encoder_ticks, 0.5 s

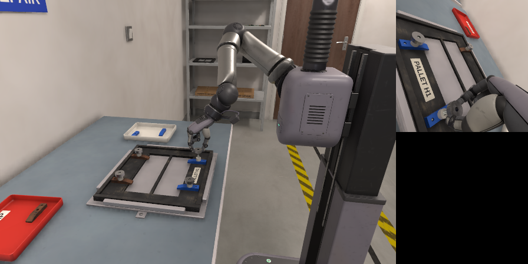R joints 128 28 53 138 57 53 -80, 374 23 59, 0 0 -100, 92 38 0, 10, tips 13 23 104, 13 54 105, 6 38 52, -8 36 47. Torso joints 707. Base. Camera 249 796 458, 15 -91 -40, -99 -16 0
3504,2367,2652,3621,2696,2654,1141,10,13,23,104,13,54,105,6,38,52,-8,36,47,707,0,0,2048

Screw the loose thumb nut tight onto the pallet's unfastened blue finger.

3484,2359,2643,3619,2664,2659,1161,0,14,40,99,15,38,99,6,38,52,-8,36,47,707,0,0,2048
